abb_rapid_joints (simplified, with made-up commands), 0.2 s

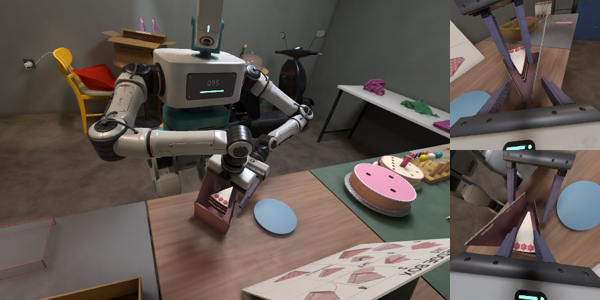R joints 80 27 -77 90 -87 98 -53, 444 -89 69, -19 11 -98, 89 44 -12, 43. L joints 56 46 -86 121 -138 26 20, 419 -42 31, 34 -80 -50, -92 -39 0, 88. Torso joints 283. Base. Camera 822 -403 581, -67 50 -55, 52 84 14
T_ROB_R: MoveAbsJ [79.8,27.5,-77.0,90.2,-86.7,97.9,-52.6], v10, fine, tool0;
T_ROB_R: g_MoveTo 42.9;
T_ROB_L: MoveAbsJ [56.0,45.5,-86.1,120.8,-138.5,26.1,20.2], v10, fine, tool0;
T_ROB_L: g_MoveTo 88.2;
Set_torso [283.2];
Set_base [0.0,0.0,0.0];

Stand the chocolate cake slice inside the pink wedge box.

T_ROB_R: MoveAbsJ [77.4,28.6,-78.0,91.9,-89.5,94.5,-52.8], v150, fine, tool0;
T_ROB_R: g_MoveTo 42.6;
Set_base [-0.1,0.0,0.0];
